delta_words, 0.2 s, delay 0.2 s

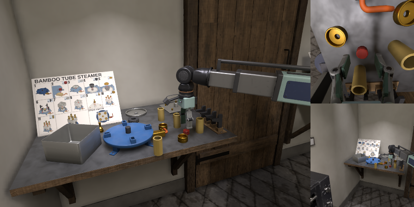R 124 377 837, 0 100 0, -31 0 95, 52. Base. Camera 430, -2 31 95, 100 5 0

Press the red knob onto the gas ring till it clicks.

R right 1 down 27 away 1 B500500500
